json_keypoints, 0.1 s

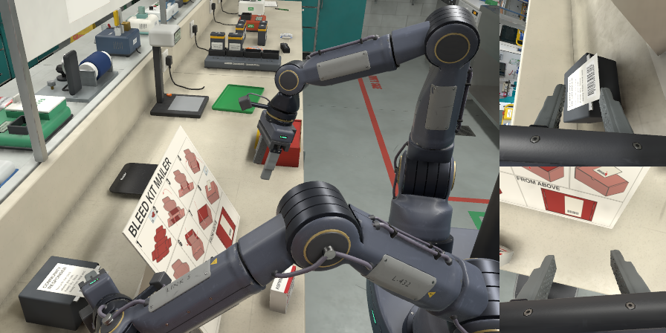R 443 -175 200, 26 8 -96, 33 -94 1, 64. L 711 177 118, 56 -74 -37, -43 12 -90, 40. Base. Camera 382 768 744, 8 -86 -50, -99 -11 3
{"right": {"points": [412.7, -184.2, 315.3, 429.4, -134.9, 199.3, 457.5, -214.1, 200.2]}, "left": {"points": [644.0, 266.2, 162.3, 698.3, 180.7, 91.4, 724.1, 173.5, 145.1]}, "base": [0.0, 0.0, 0.000]}

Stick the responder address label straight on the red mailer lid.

{"right": {"points": [412.8, -183.9, 315.4, 429.5, -134.8, 199.3, 457.5, -213.9, 200.2]}, "left": {"points": [645.1, 255.9, 156.3, 699.8, 170.5, 85.3, 725.5, 163.5, 139.1]}, "base": [0.0, -0.1, 0.000]}
